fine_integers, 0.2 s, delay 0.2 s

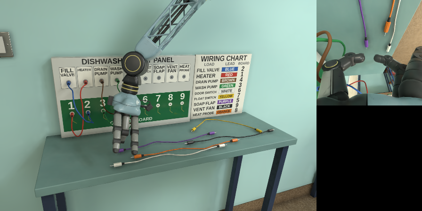R 742 264 59, 0 29 -96, -93 35 11, 22, tips 0 -23 158, 30 123 158, 0 22 160, -30 125 157. Camera 118 626 450, 70 -62 -34, -66 -75 3
74226,26361,5900,-16577,24403,3646,2229,0,-2350,15797,3034,12346,15817,0,2209,16007,-3034,12450,15683

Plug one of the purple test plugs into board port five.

74500,26214,5791,-16584,24399,3637,2242,0,-2410,15756,3034,12550,15620,0,2228,16026,-3034,12454,15678
